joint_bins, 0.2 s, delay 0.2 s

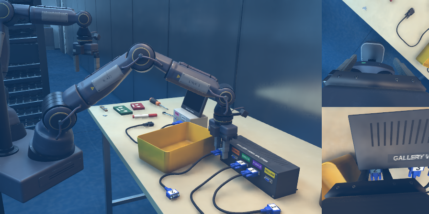R joints 37 44 -35 57 16 66 -31, 379 -682 47, 3 -2 -100, -56 -83 0, 33. L joints -48 27 -4 81 -12 87 47, 377 -32 290, 0 0 -100, 0 -100 0, 110. Torso joints 508. Camera -594 -994 522, 83 49 -29, 51 -86 1

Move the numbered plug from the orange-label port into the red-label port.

128 128 128 128 128 128 128 102 128 128 128 128 128 128 128 255 128
